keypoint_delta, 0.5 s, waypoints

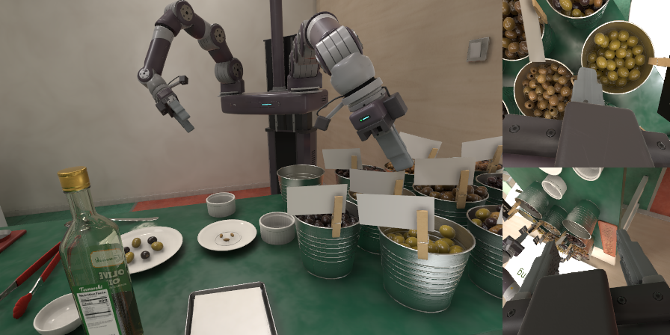R -222 106 920, 60 68 -42, -7 57 82, 72. L 259 151 471, 48 86 -16, -57 17 -80, 0. Camera 376, -2 29 96, 100 7 0

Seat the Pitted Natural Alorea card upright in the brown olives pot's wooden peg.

R500500500 L500503501500500500500500500
